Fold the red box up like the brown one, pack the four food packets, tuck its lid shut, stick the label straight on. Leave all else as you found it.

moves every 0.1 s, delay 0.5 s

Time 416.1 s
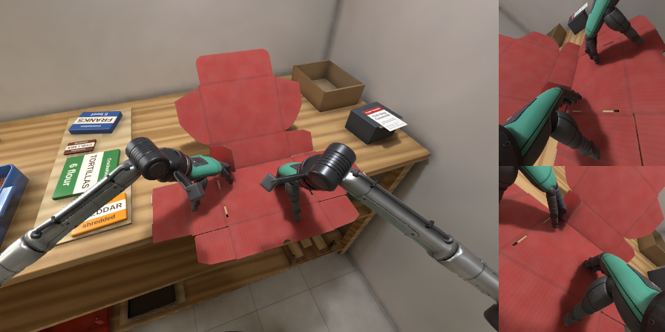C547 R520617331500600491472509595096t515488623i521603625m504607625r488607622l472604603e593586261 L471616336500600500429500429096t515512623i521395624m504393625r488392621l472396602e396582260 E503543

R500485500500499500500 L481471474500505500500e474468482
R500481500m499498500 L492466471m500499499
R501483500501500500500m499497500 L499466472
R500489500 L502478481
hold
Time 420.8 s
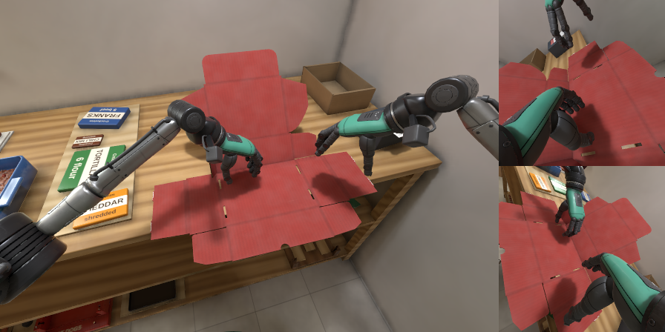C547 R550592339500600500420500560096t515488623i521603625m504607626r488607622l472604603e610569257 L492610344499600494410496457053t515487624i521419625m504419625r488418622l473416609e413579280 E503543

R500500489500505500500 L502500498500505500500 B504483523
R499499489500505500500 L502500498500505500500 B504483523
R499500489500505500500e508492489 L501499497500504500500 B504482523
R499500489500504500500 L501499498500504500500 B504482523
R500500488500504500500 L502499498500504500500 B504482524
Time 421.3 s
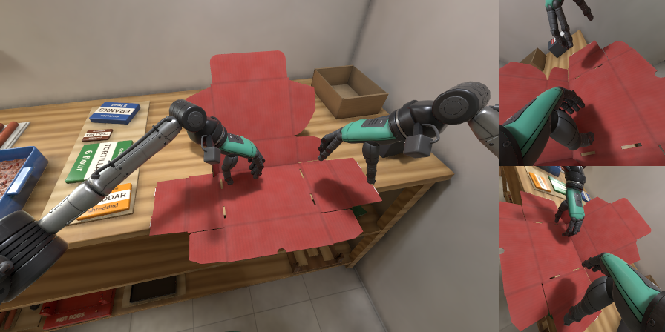C547 R551592334500600500424500565096t515488623i521603625m504607626r488607622l472604603e614567252 L493610343498600494407496464053t515487624i521419625m504419625r488418622l473416609e414579280 E503543

R500500489500504500500 L502500498500505500500 B504483523
R499500489500505500500 L501500498500505500500 B504483523
R498499490500505500500 L501500498500504500500 B503483522
R498499490500504500500 L501500498500504500500 B503484521
R499499490500503500500 L501500497500504500500 B503485520
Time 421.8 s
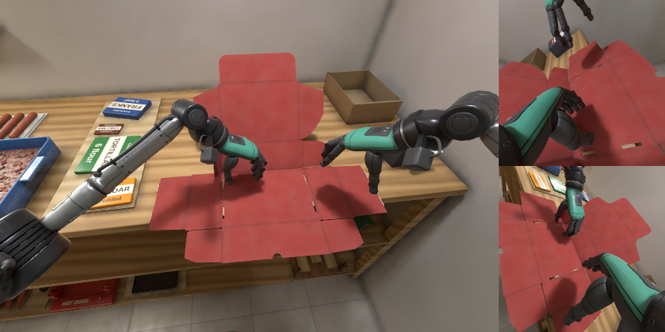C547 R550592329500600500429500571096t515488623i521603625m504607626r488607622l472604603e616565247 L494610342498600494404496471053t515487624i521419625m504419625r488418622l473416609e414579282 E503543

R499500490500503500500 L501499497500504500500 B504486519
R498500492500504500500 L500500499500503500500 B503486518
R498500493 L501500499500503500500 B503487516
R498500493500503500500 L501500499500503500500 B502489515
R499500493500503500500 L501499498500503500500 B502490513
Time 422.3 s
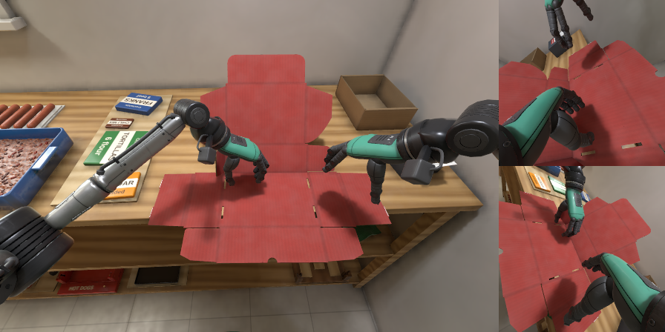C547 R550592324500600501435500576096t515488623i521603625m504607626r488607622l472604603e618562242 L494610341498600494402496478053t515487624i521419625m504419625r488418622l473416609e415579282 E503543

R498499494 L499499499500502500500 B502491512
R498499495500502500500 L499500499500502500500 B502492510
R499500496 L500500499 B501494508
B501496506
R500499498500501500500 L500499499500501500500 B501497504
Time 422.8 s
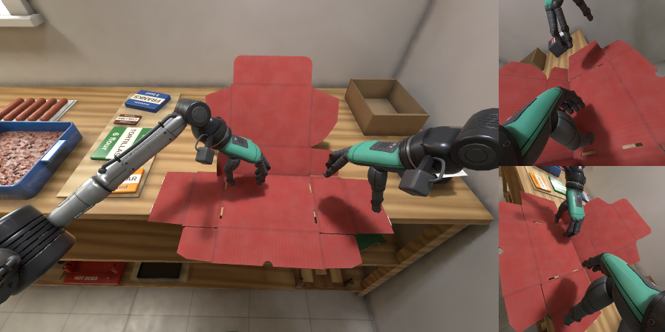C547 R549592319500600501440500580096t515488623i521603625m504607626r488607622l472604603e621559239 L495610340497600495401496484053t515487624i521419625m504419625r488418622l473416609e416578283 E503543

hold
L500500500
hold
hold
hold
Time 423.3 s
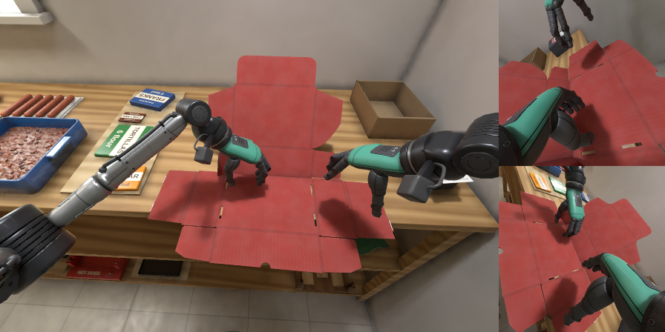C547 R549592318500600501441500581096t515488623i521603625m504607626r488607622l472604603e621558238 L495610340497600495401496486053t515487624i521419625m504419625r488418622l473416609e416578283 E503543

R513506516499494501500 L501507499
R527511532498487501500 L502514498
R535515541498483502500 L502515498
R535515541498483502500 L501510500
R534515541498484502500 L500508500
R533514541498484501500 L500507499
